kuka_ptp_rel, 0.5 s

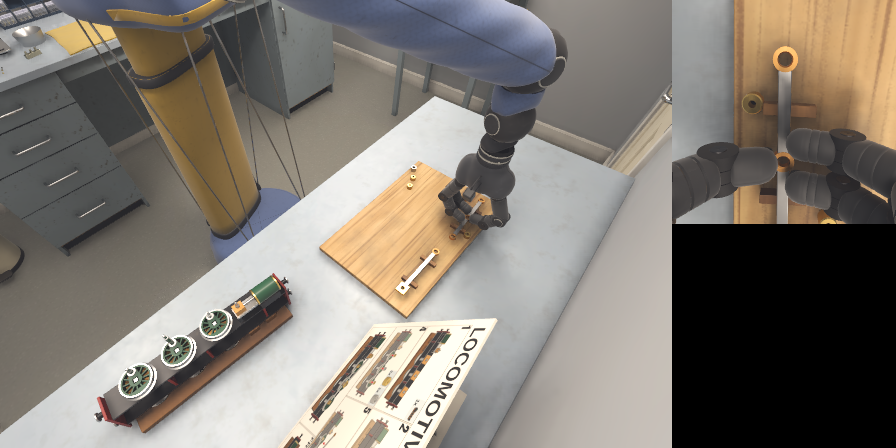R joints 86 30 -114 74 -63 3 -24, 885 -256 28, 1 1 -100, -94 35 0, 5, tips 0 -16 159, 15 11 160, -15 12 160. Torso joints 919. Camera 819 -808 633, -27 55 -79, 92 39 -3

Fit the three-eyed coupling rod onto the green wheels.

PTP_REL {A1 1.33, A2 0.65, A3 0.62, A4 1.53, A5 -1.41, A6 0.15, A7 0.60}
GRIP(0.1)
SET_thumb({thumb_x 0.0, thumb_y 2.3, thumb_z -1.6})
SET_index({index_x 0.0, index_y -1.6, index_z -1.1})
SET_middle({middle_x 0.0, middle_y -2.1, middle_z -1.2})
